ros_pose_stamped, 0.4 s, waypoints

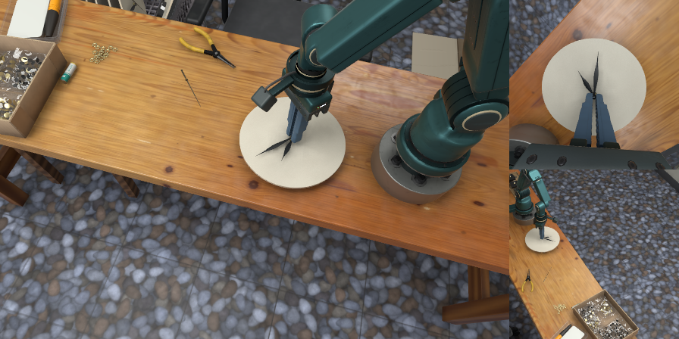R 227 10 761, 0 0 -100, 69 -72 0, 5. Camera 229 371 1293, 8 -45 -89, -97 -25 4
pose: {position: {x: 0.2269, y: 0.0104, z: 0.7612}, orientation: {x: -0.928, y: -0.373, z: 0.000, w: 0.000}}
gripper: {position: 0.0054}

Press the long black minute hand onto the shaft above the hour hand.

pose: {position: {x: 0.2269, y: 0.0105, z: 0.7576}, orientation: {x: -0.926, y: -0.377, z: 0.000, w: 0.000}}
gripper: {position: 0.0077}
